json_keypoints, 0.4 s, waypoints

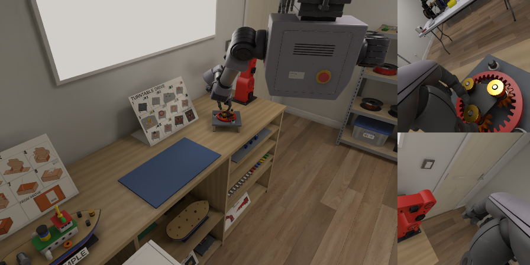R 622 38 644, 0 0 -100, 100 0 0, 96, tips 15 -12 123, 26 105 124, 5 106 125, -16 106 122, -40 102 103. L 494 310 106, 0 -1 -100, 13 99 0, 17, tips 15 -24 124, 22 -68 125, 5 -43 69, -12 -41 61, -27 -38 56. Base. Camera -1000 219 891, 83 14 -54, 17 -99 0
{"right": {"points": [621.7, 38.1, 764.5, 563.7, 38.1, 644.5, 679.7, 38.1, 644.5], "thumb": [15.0, -12.0, 123.1], "index": [25.9, 105.4, 124.4], "middle": [5.0, 106.3, 125.3], "ring": [-16.1, 106.2, 121.7], "little": [-39.7, 102.0, 103.2]}, "left": {"points": [493.0, 311.1, 225.8, 496.0, 328.7, 105.7, 491.3, 292.1, 105.9], "thumb": [15.2, -23.6, 124.5], "index": [22.4, -68.0, 125.3], "middle": [5.0, -42.9, 69.2], "ring": [-11.5, -41.4, 60.8], "little": [-27.3, -38.3, 55.5]}, "base": [0.0, 0.0, 0.000]}

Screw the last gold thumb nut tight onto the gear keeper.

{"right": {"points": [621.7, 38.1, 764.5, 563.7, 38.2, 644.5, 679.7, 38.2, 644.5]}, "left": {"points": [486.7, 292.8, 261.3, 490.5, 317.8, 141.2, 483.9, 266.5, 141.4], "thumb": [15.1, -14.0, 124.5], "index": [23.5, -78.5, 125.3], "middle": [5.0, -43.5, 73.7], "ring": [-11.5, -40.3, 65.2], "little": [-27.2, -37.9, 59.3]}, "base": [0.0, -0.1, 0.000]}
